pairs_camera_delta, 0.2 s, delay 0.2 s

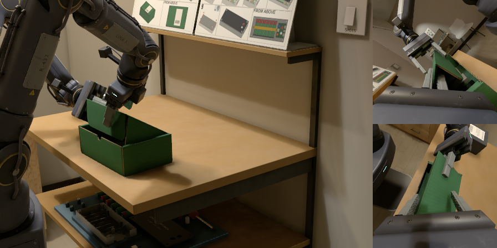R -175 -29 1351, -32 65 69, 49 -51 71, 82. L -218 -42 1411, 59 23 -77, -40 91 -4, 9. Base. Camera 1287, -3 -95 -30

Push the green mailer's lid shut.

R: position x=-11 y=+17 z=-3 rotation rx=+0.3 ry=+0.2 rz=-0.3 | L: position x=-5 y=+11 z=-1 rotation rx=+3.7 ry=+2.3 rz=-5.7 grip=-4 | base forward=+0 left=+0 turn_left=+0.0
